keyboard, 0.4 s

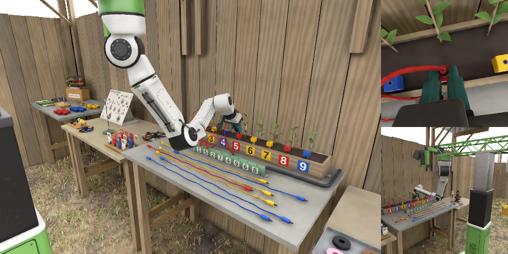R 258 403 1204, 45 78 44, 70 0 -71, 12. Base. Camera 538, 0 30 95, 100 2 0

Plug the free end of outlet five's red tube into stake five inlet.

> a2 f18 s1 k1 j1 x12
